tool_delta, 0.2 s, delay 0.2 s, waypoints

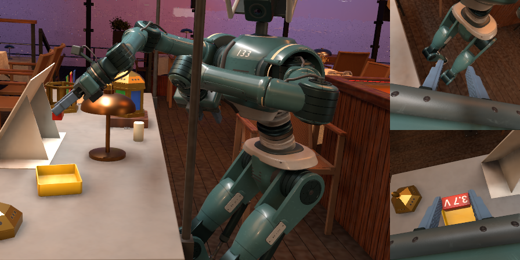R -339 270 1229, -74 66 -12, -16 0 99, 51. L 54 272 1242, 34 64 69, 90 -1 -43, 44. Base. Camera 485, 2 24 97, 100 -6 0

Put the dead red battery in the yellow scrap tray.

R489504511500500500490 L501500499499499500500 B500500500
